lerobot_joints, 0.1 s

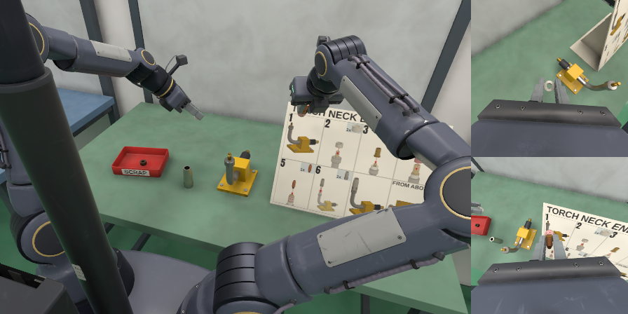R joints 74 30 109 100 -54 64 -165, 490 -227 307, 60 23 -77, 36 -93 0, 14. L joints -28 22 -24 97 30 39 115, 550 90 207, 44 -50 -75, -75 -66 1, 20. Torso joints 488. Base. Camera -227 -261 662, 78 23 -59, 29 -96 1
{"right_j1.pos": 74.1, "right_j2.pos": 29.8, "right_j3.pos": 109.2, "right_j4.pos": 99.6, "right_j5.pos": -54.4, "right_j6.pos": 64.2, "right_j7.pos": -164.7, "right_grip.pos": 13, "left_j1.pos": -28.0, "left_j2.pos": 21.9, "left_j3.pos": -24.5, "left_j4.pos": 96.6, "left_j5.pos": 29.9, "left_j6.pos": 38.6, "left_j7.pos": 114.7, "left_grip.pos": 18, "t1.pos": 487.8, "forward.pos": 0.0, "left.pos": 0.0, "turn_left.pos": 0.0}

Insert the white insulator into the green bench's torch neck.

{"right_j1.pos": 74.1, "right_j2.pos": 29.8, "right_j3.pos": 109.3, "right_j4.pos": 99.6, "right_j5.pos": -54.4, "right_j6.pos": 64.1, "right_j7.pos": -164.7, "right_grip.pos": 7, "left_j1.pos": -32.4, "left_j2.pos": 18.9, "left_j3.pos": -22.9, "left_j4.pos": 99.8, "left_j5.pos": 28.4, "left_j6.pos": 38.8, "left_j7.pos": 116.2, "left_grip.pos": 12, "t1.pos": 487.8, "forward.pos": 0.1, "left.pos": -0.2, "turn_left.pos": 0.0}
